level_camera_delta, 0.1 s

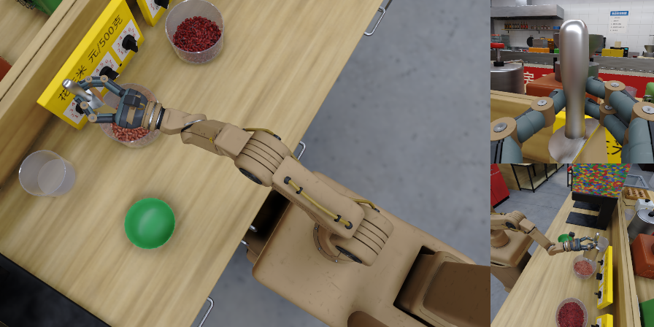R -315 724 278, -94 -25 24, 26 -8 96, 10, tips 0 -10 119, 10 15 122, -10 12 121. Camera 1842, 0 98 19, 100 0 0

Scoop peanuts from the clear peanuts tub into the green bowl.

R501502500499499501490t500521488i500478490m500482492
